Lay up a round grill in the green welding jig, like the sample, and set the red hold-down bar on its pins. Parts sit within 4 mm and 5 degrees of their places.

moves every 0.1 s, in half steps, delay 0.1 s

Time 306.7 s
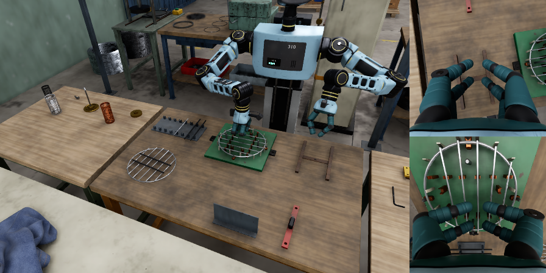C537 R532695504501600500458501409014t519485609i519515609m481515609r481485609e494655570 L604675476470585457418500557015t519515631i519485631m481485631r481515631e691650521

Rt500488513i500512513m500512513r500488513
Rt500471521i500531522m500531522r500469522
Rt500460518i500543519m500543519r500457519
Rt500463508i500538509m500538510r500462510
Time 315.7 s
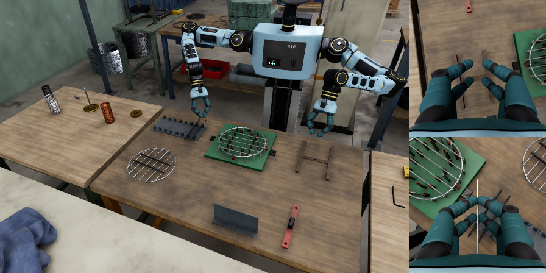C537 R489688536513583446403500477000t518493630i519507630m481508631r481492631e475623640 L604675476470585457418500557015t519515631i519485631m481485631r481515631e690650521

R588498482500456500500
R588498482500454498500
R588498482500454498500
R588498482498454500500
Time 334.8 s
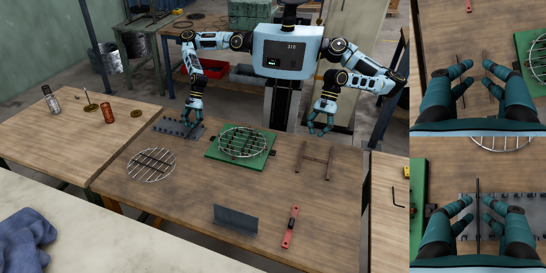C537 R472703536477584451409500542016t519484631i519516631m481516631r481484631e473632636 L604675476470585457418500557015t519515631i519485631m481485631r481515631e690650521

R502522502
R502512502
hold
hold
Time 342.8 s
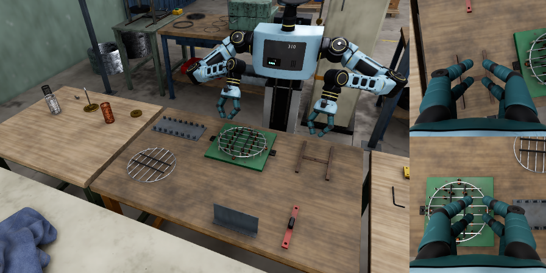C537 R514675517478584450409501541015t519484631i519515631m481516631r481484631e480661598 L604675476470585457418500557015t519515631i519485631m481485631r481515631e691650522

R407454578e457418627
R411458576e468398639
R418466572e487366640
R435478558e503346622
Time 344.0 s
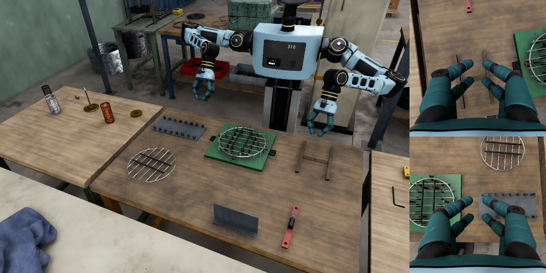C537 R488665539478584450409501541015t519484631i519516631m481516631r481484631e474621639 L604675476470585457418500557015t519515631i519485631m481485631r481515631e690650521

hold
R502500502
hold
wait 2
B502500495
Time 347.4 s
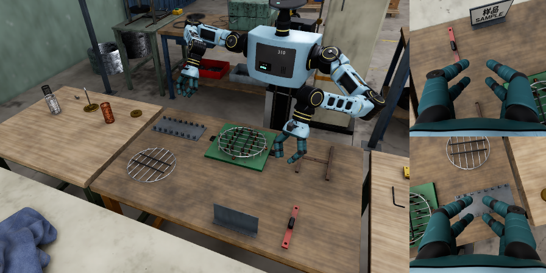C537 R467665551466584457422500562015t519484631i519516631m481516631r481484631e478621651 L563669433466586461424499565028t519522631i519478631m481478631r481522631e648649481

L497546388496480501500
L498558394496480501500
L500570402496480499500
L500580410498482498500
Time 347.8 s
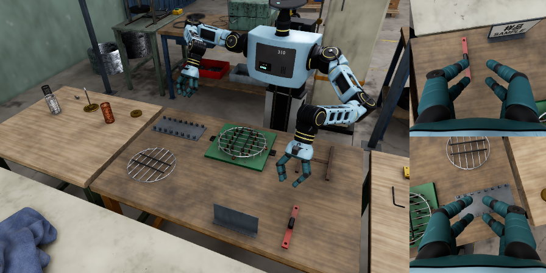C537 R467665551466584457422500562015t519484631i519516631m481516631r481484631e478621651 L562676412471586458417499555028t519522631i519478631m481478631r481523631e637649479

L501580424498484498500
L501574440496488501500
L501558459
L502540473
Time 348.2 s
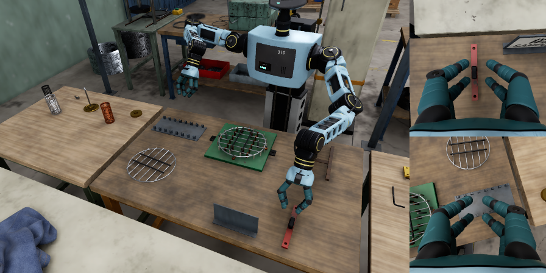C537 R467665551466584457422500562015t519484631i519516631m481516631r481484631e478621651 L562691397476587456412499547028t519522631i519478631m481478631r481523631e626649479

L503522485
hold
hold
hold
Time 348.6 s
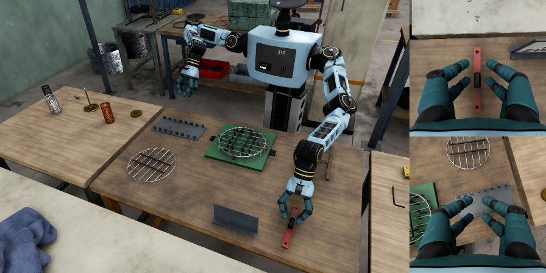C537 R467665551466584457422500562015t519484631i519516631m481516631r481484631e478621651 L562696393476586454411500546028t519522631i519478631m481478631r481523631e622650479

hold
L503508503
L503520505500498500500
L505534505
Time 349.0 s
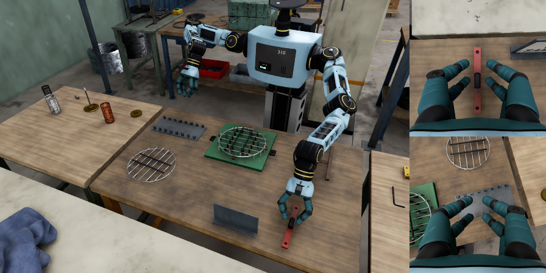C537 R467665551467584457422501562015t519484631i519516631m481516631r481484631e478621651 L562697393476586454411500546028t519522631i519478631m481478631r481523631e622650479

L505542505
L505544505
L505540505
L503532503
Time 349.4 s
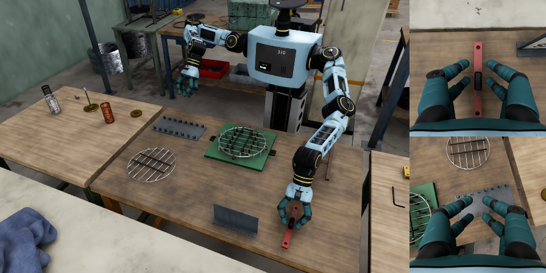C537 R467665551467584457422501562015t519484631i519516631m481516631r481484631e478621651 L563705394477586454411500545028t519522631i519478631m481478631r481523631e621652480

L503522503
L502512502
L502504502
hold
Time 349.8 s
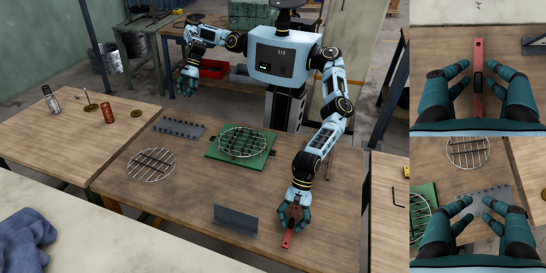C537 R467665551467584457422501562015t519484631i519516631m481516631r481484631e478621651 L563709394477586454411500545028t519522631i519478631m481478631r481523631e620654481

hold
hold
hold
L503498503
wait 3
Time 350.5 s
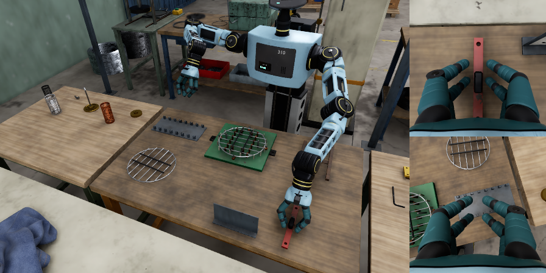C537 R467665551467584457422501562015t519484631i519516631m481516631r481484631e478621651 L563709394477586454411500545028t519522631i519478631m481478631r481523631e621654481

Lm500508500r500491500
Lm500515495r500485495
Lm500515495r500485495
Lm500515494r500485494
Lm500515494r500485494
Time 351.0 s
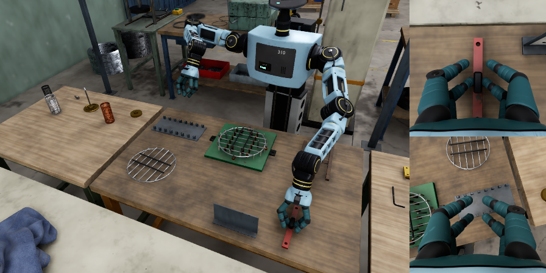C537 R467665551467584457422501562015t519484631i519516631m481516631r481484631e478621651 L563709394477586454411500545028t519522631i519478631m481487630r481514629e621654481

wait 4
L503482503
L503464503
L500436502500506500500
L499414506500514500500
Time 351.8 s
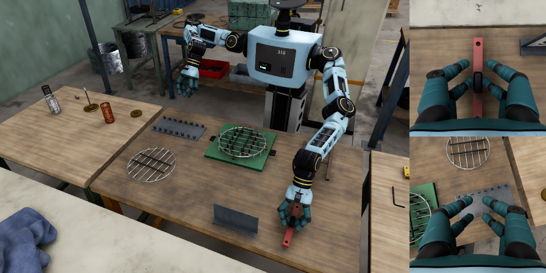C537 R467665551467584457421500562015t519484631i519516631m481516631r481484631e478621651 L563705394477586454411500545028t519522631i519478631m481487630r481514630e622654481

L497396515500526500500
L493392532500536500500
L485408559500542500500e538492496
L477432587500542500500
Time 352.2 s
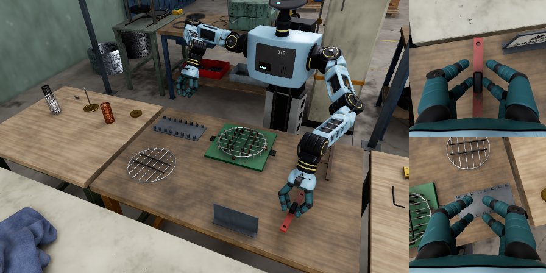C537 R467665551467584457421501562015t519484631i519516631m481516631r481484631e478621651 L562688397470586458419500559029t519522631i519478631m481487630r481514630e627649479

L471458605500542500500
L469476616502542500500
L467488618502544500500
L468494620502544500500
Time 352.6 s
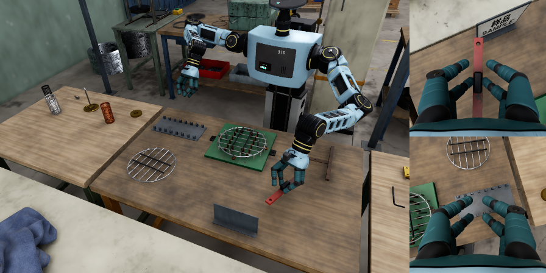C537 R467665551467584457421501562015t519484631i519516631m481516631r481484631e478620651 L556681416460585466437501577029t519522631i519478631m481487630r481514630e636651479

L468498620502544500500
L466498621504544499500
L468500620504542501500
L466498621502544502500
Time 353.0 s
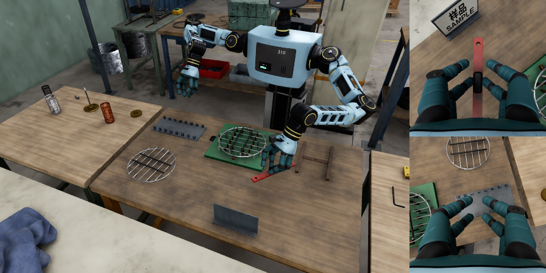C537 R467665551467584457421501562015t519484631i519516631m481516631r481484631e478621651 L550680437453586478459501591029t519522631i519478631m481487630r481514630e642653481

L468500622502544502500
L468498622502544500500
L470500620502542500500
L468498620502542500500
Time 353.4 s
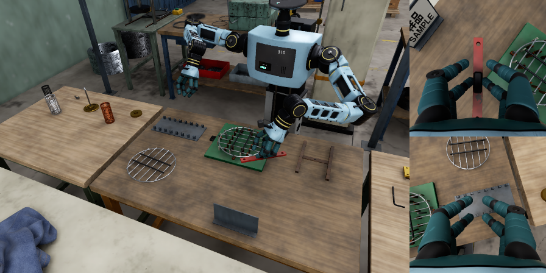C537 R467665551467584457422500562015t519484631i519516631m481516631r481484631e478621651 L543681461449586492487501599029t519522631i519478631m481487630r481514630e642655482

L468498620502544500500
L468498622502544500500
L470500622502544500500
L470500622502542500500
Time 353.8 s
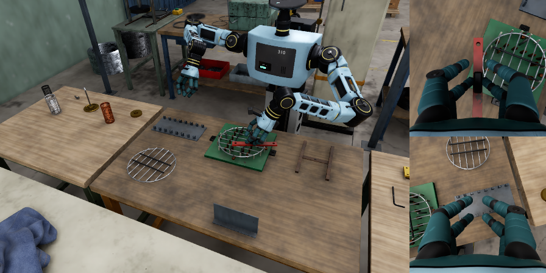C537 R467665551467584457422500562015t519484631i519516631m481516631r481484631e478621651 L538681480449586504510501599029t519522631i519478631m481487630r481514630e639657482

L470504620502542500500
L471510617502542502500
L476524602502532502500
L482534582500522500500
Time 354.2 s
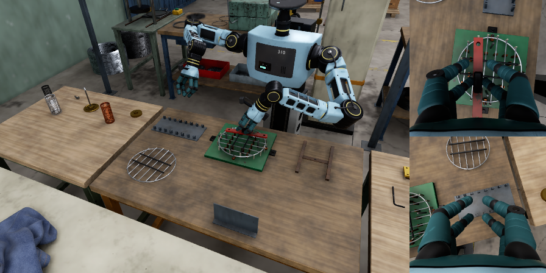C537 R467665551466584457422500562015t519484631i519516631m481516631r481484631e478621651 L532682501452586518535500594029t519522631i519478631m481487630r481514630e631659483

L489538552500512500500e481528515
L496534526
L502522508
hold
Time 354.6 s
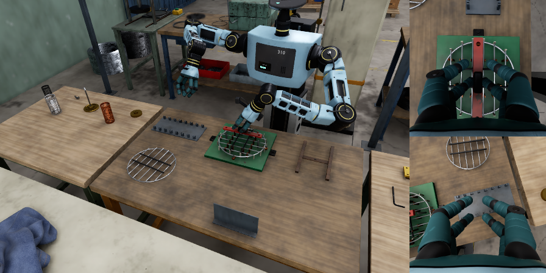C537 R467666551467584457422501562015t519484631i519516631m481516631r481484631e478621651 L529689510453586521542500591029t519522631i519478631m481487630r481514630e627664485

hold
hold
hold
L502506502
L500514502502500498500
